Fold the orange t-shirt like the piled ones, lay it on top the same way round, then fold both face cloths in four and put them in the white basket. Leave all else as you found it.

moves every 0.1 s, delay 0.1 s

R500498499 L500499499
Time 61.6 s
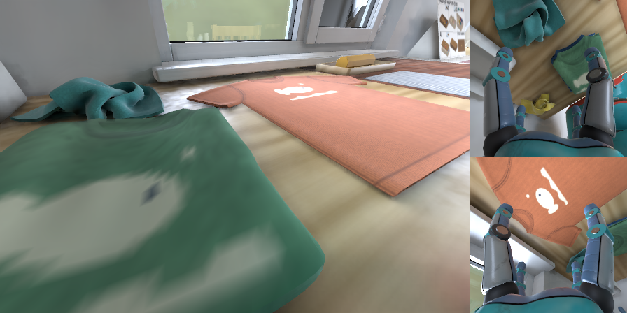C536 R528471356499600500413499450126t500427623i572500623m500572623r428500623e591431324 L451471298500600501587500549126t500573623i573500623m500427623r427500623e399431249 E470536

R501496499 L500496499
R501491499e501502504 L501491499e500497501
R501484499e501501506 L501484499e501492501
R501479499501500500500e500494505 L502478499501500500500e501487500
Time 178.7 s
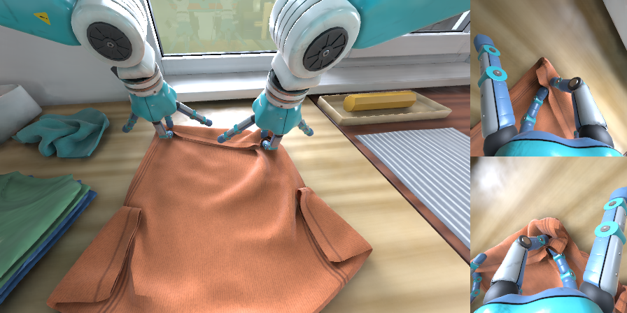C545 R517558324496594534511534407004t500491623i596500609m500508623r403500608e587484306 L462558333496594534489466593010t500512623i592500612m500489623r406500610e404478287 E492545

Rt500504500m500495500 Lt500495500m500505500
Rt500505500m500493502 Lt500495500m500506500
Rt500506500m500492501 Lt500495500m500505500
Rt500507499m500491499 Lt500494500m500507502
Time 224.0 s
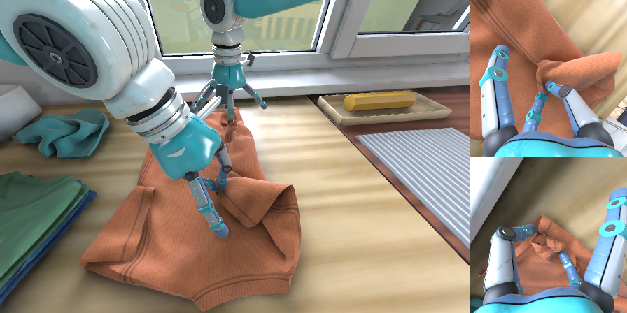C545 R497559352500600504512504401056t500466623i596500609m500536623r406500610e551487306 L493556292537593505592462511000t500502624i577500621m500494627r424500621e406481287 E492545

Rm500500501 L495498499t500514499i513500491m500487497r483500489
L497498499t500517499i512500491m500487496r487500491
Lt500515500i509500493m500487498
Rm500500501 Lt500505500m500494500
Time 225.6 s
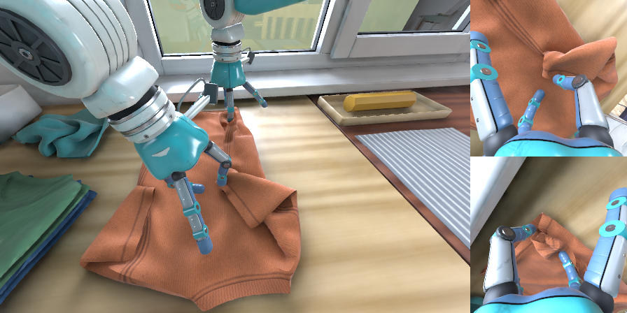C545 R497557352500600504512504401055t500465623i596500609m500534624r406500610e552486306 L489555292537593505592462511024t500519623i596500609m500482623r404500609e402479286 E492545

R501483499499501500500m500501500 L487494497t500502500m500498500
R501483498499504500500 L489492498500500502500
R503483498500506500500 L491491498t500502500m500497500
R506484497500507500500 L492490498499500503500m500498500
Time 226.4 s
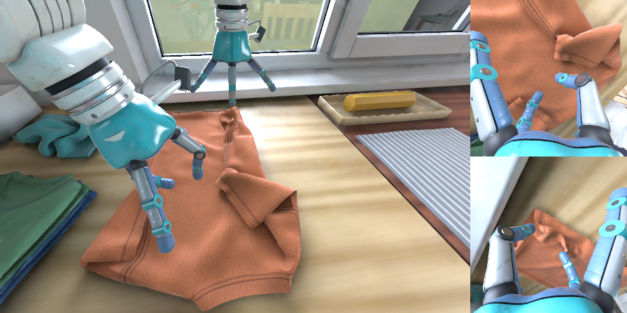C545 R500544350500600503499503400057t500464623i596500609m500535623r406500610e560479309 L480549290533594504594467511033t500523623i596500609m500477623r404500609e395473283 E492545

R515486491499507500500 L495485497499500502500t500502500m500498500
R516487489499507500500 L496485497500500503500
R518488489499507500500e523491501 L498484497500500503500t500502500m500498500e502485502
R518490489499507500500 L499485497e502485501
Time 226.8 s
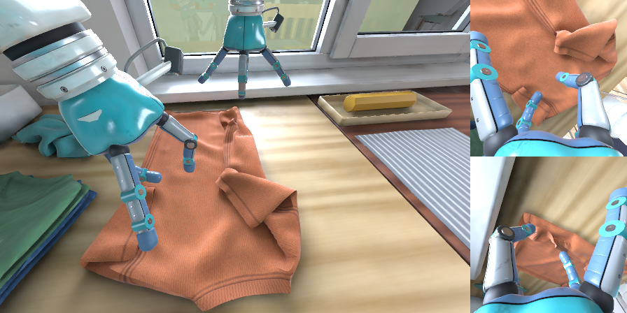C545 R506539347500600501488501401057t500464623i596500609m500535623r406500610e569477310 L478544289529596504595471511037t500525623i596500609m500475623r404500609e394468283 E492545

R516491490499506500500 L499486497499500502500e502487501
R513493492499504500500 L499488497m500499500e501492500
R510495494499503500500 L500491498500500501500
R506496496500502500500 L500495499
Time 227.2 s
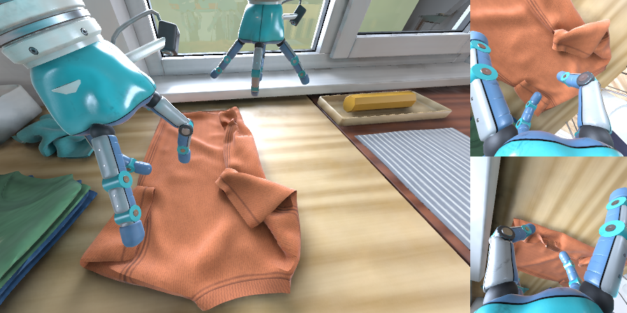C545 R513536343500600500479500402057t500464623i596500609m500535623r406500610e577474310 L477538288526596503596473511039t500526623i596500609m500474623r404500609e395462284 E492545

hold
hold
hold
R501499493500501500500 L498498504500500501500
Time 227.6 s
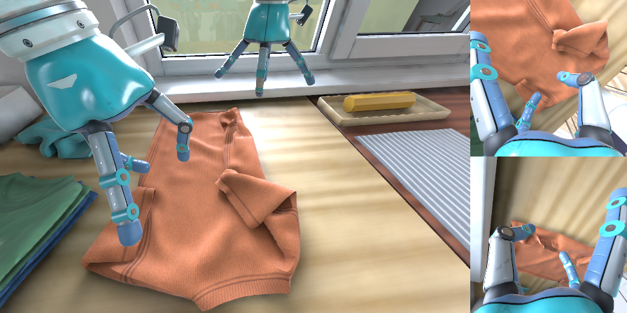C545 R515535342500600500478500403057t500464623i596500609m500535623r406500610e579474310 L477538288526597503596474511040t500526623i596500609m500473623r404500609e395462283 E492545

R502499486500502500500t500501500m500499500r498500498 L494499511500500502500t500501500m500499500
R502499480500504500500r497500497 L491499518500500503500
R502499475500505500500r498500498 L489499523500500504500t500501500
R503500470500506500500t500504499i499500501m500493498r499500499 L487499528500500505500
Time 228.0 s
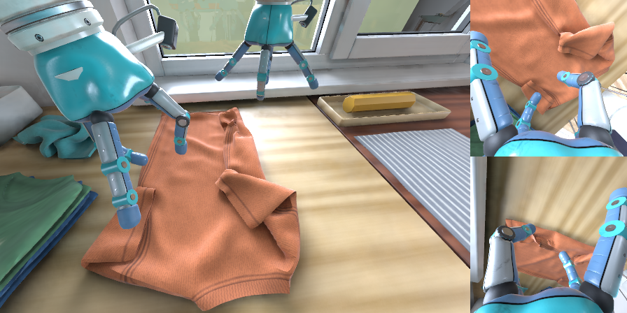C545 R515536337500600500475500403056t500465623i596500609m500535623r406500610e582474309 L475538293523597503597476511041t500527623i596500609m500473623r404500609e395461283 E492545

R504500466499507500500t500502500i501500500m500498500r498500498 L485500532499500505500t500501500m500499500
R505501464499507500500t500505499i499500501m500492498r498500498 L484500534499500505500
R504502464500507500500t500501501i501500500m500500501 L484501534500500506500t500501500m500499500
R504502464500507500500t500503499i499500501m500495499 L485501534500500506500
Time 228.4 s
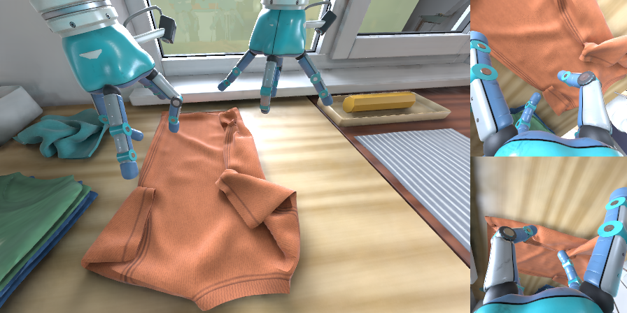C545 R516536323500600500465500406049t500468623i596500609m500531623r407500611e587475308 L468538306516599501598484512043t500528623i596500609m500472623r404500609e395461284 E492545

R504502465499507500500t500499501i500500499m500502501r497500497 L485501533500500505500
R503504465499507499500 L485503533500500505500
R503507465499507499500i503500498m500503501 L486505533500500505500
R503509465500507500500 L486508533500500504500
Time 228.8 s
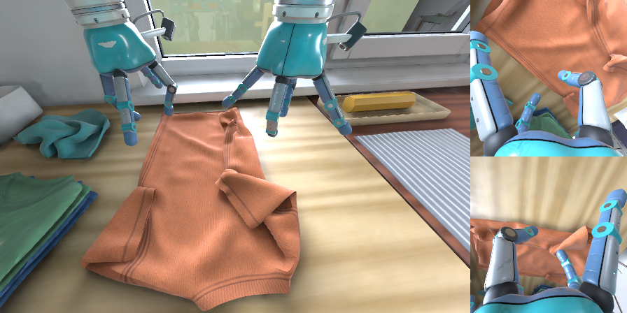C545 R518538308500600500455500411047t500469623i594500611m500530623r407500611e590477307 L462539321509600501599491512044t500528623i596500609m500472623r404500609e399462285 E492545

R503510466500507500500t500501500i503500497e499510499 L486509532500500504500
R503511469500506500500i501500499e497510499 L488509529500500504500
R502510474500505500500 L490509524500500504500
R502508480499504500500 L492507519
